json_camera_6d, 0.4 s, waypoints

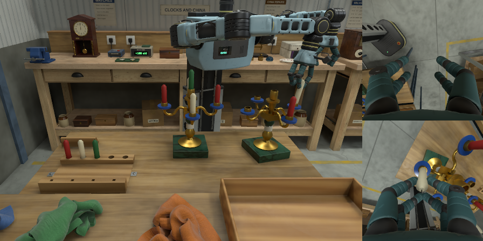R 463 -145 1020, -17 93 34, -79 8 -60, 14, tips 18 -16 130, 19 15 130, -19 6 128, -19 -5 128. L 715 -291 1286, -1 91 42, 99 7 -12, 52, tips 19 34 131, 19 -34 131, -19 -34 131, -19 34 131. Base. Camera 574, 1 -91 -42
{"right": {"position": [0.463, -0.145, 1.020], "rotation": [0.584, 0.372, -0.721, -0.793, 0.075, -0.604], "gripper": 0.014, "thumb": [0.018, -0.016, 0.130], "index": [0.019, 0.015, 0.130], "middle": [-0.019, 0.006, 0.128], "ring": [-0.019, -0.005, 0.128]}, "left": {"position": [0.715, -0.291, 1.286], "rotation": [0.142, -0.411, 0.900, 0.990, 0.068, -0.125], "gripper": 0.052, "thumb": [0.019, 0.034, 0.131], "index": [0.019, -0.034, 0.131], "middle": [-0.019, -0.034, 0.131], "ring": [-0.019, 0.034, 0.131]}, "base": [0.000, 0.000, 0.000]}

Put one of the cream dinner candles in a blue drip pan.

{"right": {"position": [0.457, -0.139, 1.017], "rotation": [0.587, 0.372, -0.720, -0.805, 0.172, -0.567], "gripper": 0.000, "thumb": [0.018, -0.004, 0.126], "index": [0.019, -0.004, 0.122], "middle": [-0.019, -0.006, 0.122], "ring": [-0.019, 0.006, 0.122]}, "left": {"position": [0.715, -0.291, 1.286], "rotation": [0.142, -0.412, 0.900, 0.990, 0.068, -0.125], "gripper": 0.052, "thumb": [0.019, 0.034, 0.131], "index": [0.019, -0.034, 0.131], "middle": [-0.019, -0.034, 0.131], "ring": [-0.019, 0.035, 0.131]}, "base": [0.000, 0.000, 0.000]}
